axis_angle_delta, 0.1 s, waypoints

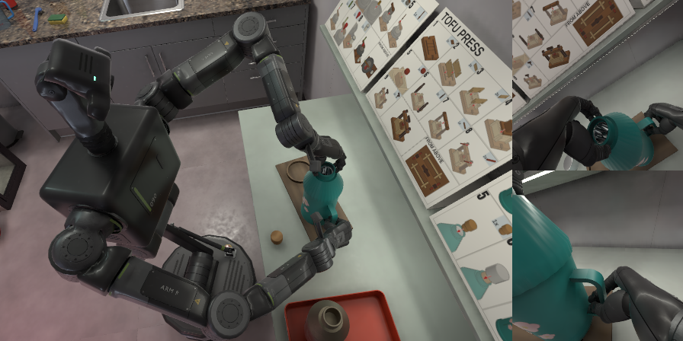R 552 111 896, -24 67 -71, 94 34 0, 0, tips 14 40 124, 24 47 125, 7 50 125, -10 41 61, -22 40 55. L 509 177 1094, 0 0 -100, -90 -43 0, 47, tips 15 -15 124, 24 -77 125, 5 -78 125, -10 -43 56, -22 -41 51. Base. Camera 445 -368 1849, -15 56 -82, 98 17 -7

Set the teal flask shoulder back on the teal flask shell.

right position: 0.0 0.1 0.0; thumb: 0.0 0.4 -0.2; index: 0.1 0.3 0.0; middle: 0.0 -0.1 0.0; ring: 0.0 0.0 0.1; little: 0.0 -0.1 0.1
left position: 0.0 0.0 -0.1; rotation: -0.01 0.00 -1.00 28.4; gripper: 3.3; thumb: 0.3 -3.9 -1.2; index: -0.2 2.0 -0.4; middle: 0.1 1.9 -0.6; ring: 0.0 0.0 0.0; little: 0.1 0.0 0.0
base: 0.1 0.0 0.0
